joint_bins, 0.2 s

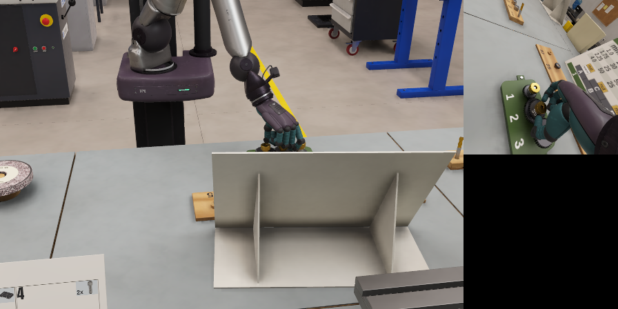R joints -51 35 -11 116 -51 -12 48, 403 337 44, -1 0 -100, 67 75 -1, 20, tips 16 23 107, 17 71 108, 6 44 74, -10 40 66, -21 39 59. Torso joints 715. Base. Camera 1657 86 699, -88 8 -47, 9 100 0

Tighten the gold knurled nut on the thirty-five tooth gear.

123 128 123 129 133 124 125 34 129 133 128 129 125 128 128 128 129 128 128 128 128 128 128 128 128 128 128
